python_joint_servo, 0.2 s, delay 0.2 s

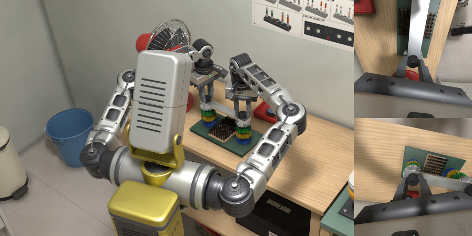R joints 102 17 -90 71 -80 97 -133, 518 -74 145, 0 0 -100, -12 99 0, 29. L joints 107 9 -103 49 109 -93 104, 572 88 145, 0 0 -100, -91 42 0, 29. Torso joints 238. Base. Camera -787 -562 1247, 68 40 -62, 42 -90 -11
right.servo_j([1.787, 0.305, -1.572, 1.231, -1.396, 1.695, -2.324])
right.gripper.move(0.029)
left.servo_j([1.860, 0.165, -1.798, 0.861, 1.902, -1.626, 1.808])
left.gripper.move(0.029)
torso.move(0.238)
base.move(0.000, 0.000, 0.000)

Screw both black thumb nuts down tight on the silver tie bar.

right.servo_j([1.794, 0.304, -1.584, 1.232, -1.388, 1.689, -2.011])
right.gripper.move(0.000)
left.servo_j([1.843, 0.169, -1.762, 0.865, 1.867, -1.639, 1.500])
left.gripper.move(0.000)
